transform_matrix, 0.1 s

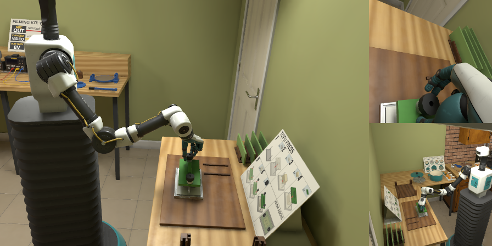R 549 -268 111, 0 -2 -100, 77 64 -1, 43, tips 15 18 125, 24 76 126, 7 76 126, -10 40 66, -21 39 60. Base. Camera 174 -1401 816, 26 87 -42, 96 -26 6
matrix: -0.639 0.770 0.000 0.549 0.769 0.638 -0.017 -0.268 -0.014 -0.011 -1.000 0.111; gripper: 0.043; thumb: 0.015 0.018 0.125; index: 0.024 0.076 0.126; middle: 0.007 0.076 0.126; ring: -0.010 0.040 0.066; little: -0.021 0.039 0.060
base: 0.000 0.000 0.000

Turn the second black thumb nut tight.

matrix: -0.922 0.388 -0.003 0.550 0.388 0.922 0.002 -0.269 0.003 0.001 -1.000 0.112; gripper: 0.044; thumb: 0.016 0.018 0.125; ring: -0.010 0.041 0.066
